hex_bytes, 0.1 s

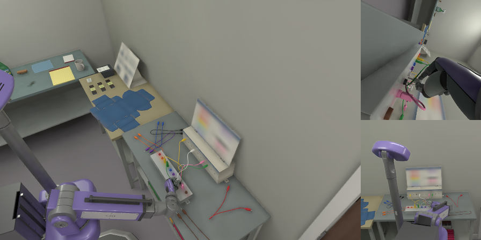R -55 1310 802, 59 37 72, -74 -10 66, 0, tips 16 44 121, 16 67 123, 7 33 70, -8 28 64, -17 31 56. Base. Camera 1392, -2 70 71, 100 3 0

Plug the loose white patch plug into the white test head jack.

7D884181579680B7D7FF7800800800800800800800800800800800800800800800800800800
